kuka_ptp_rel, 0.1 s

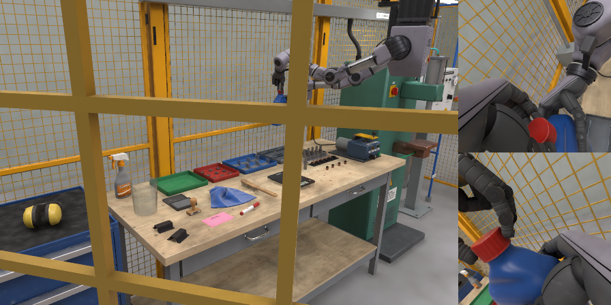R joints 49 -20 34 56 -37 1, 697 153 351, -1 93 -36, 100 2 1, 51, tips 15 13 124, 23 79 125, 5 79 125, -14 79 122, -34 77 109. L joints 58 -2 58 29 -93 -49, 696 158 441, 1 0 -100, -52 85 0, 32, tips 23 -22 124, 23 -72 125, 5 -68 125, -12 -42 56, -28 -40 51. Torso joints 790. Base. Camera -307 2221 731, 54 -79 -30, -83 -56 1

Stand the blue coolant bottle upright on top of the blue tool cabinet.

R: PTP_REL {A1 -0.10, A2 -0.03, A3 0.16, A4 -0.11, A5 -0.03, A6 0.10}
R: GRIP(36.3)
R: SET_thumb({thumb_x -0.4, thumb_y -1.1, thumb_z 0.5})
R: SET_index({index_x 1.0, index_y 0.4, index_z 1.0})
R: SET_middle({middle_x 0.0, middle_y 1.1, middle_z 0.2})
L: PTP_REL {A1 -0.04, A2 0.01, A3 0.07, A4 0.00, A5 -0.03, A6 0.01}
L: GRIP(32.4)
L: SET_thumb({thumb_x -0.4, thumb_y 1.1, thumb_z 0.1})
